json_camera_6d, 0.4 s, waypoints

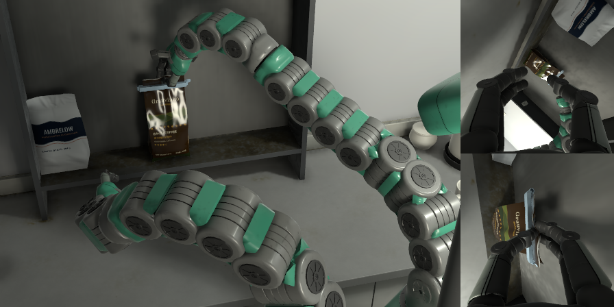R -183 -213 1914, -43 37 82, -20 -93 31, 0, tips 0 -7 146, 12 5 148, -12 5 148. L -263 82 1663, 2 -23 97, -57 -80 -18, 30, tips 0 24 145, 12 -23 147, -12 -22 146. Camera 1312, -1 -82 -58
{"right": {"position": [-0.183, -0.213, 1.914], "rotation": [-0.880, 0.036, -0.474, -0.204, -0.929, 0.308], "gripper": 0.000, "thumb": [0.000, -0.007, 0.146], "index": [0.012, 0.005, 0.148], "middle": [-0.012, 0.005, 0.148]}, "left": {"position": [-0.263, 0.082, 1.663], "rotation": [-0.822, 0.550, 0.149, -0.569, -0.802, -0.182], "gripper": 0.030, "thumb": [0.000, 0.024, 0.145], "index": [0.012, -0.023, 0.147], "middle": [-0.012, -0.022, 0.146]}}

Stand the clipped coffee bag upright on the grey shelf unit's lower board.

{"right": {"position": [-0.182, -0.202, 1.923], "rotation": [-0.879, 0.037, -0.476, -0.205, -0.930, 0.305], "gripper": 0.000, "thumb": [0.000, 0.019, 0.130], "index": [0.012, -0.019, 0.135], "middle": [-0.012, -0.018, 0.135]}, "left": {"position": [-0.263, 0.082, 1.663], "rotation": [-0.823, 0.548, 0.153, -0.568, -0.801, -0.187], "gripper": 0.030, "thumb": [0.000, 0.025, 0.145], "index": [0.012, -0.024, 0.147], "middle": [-0.012, -0.022, 0.146]}}
